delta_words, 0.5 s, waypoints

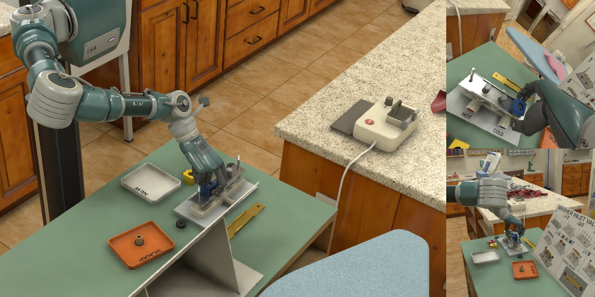R 20 1108 1345, 0 100 2, 80 1 -61, 45, tips 15 17 125, 24 76 125, 6 76 125, -10 42 56, -22 41 51. Base. Camera 2045, 3 59 80, 100 -5 0

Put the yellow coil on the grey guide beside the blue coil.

R up 11 open 4t500498500i500502500m500502500r500498508l501498506 B500500500
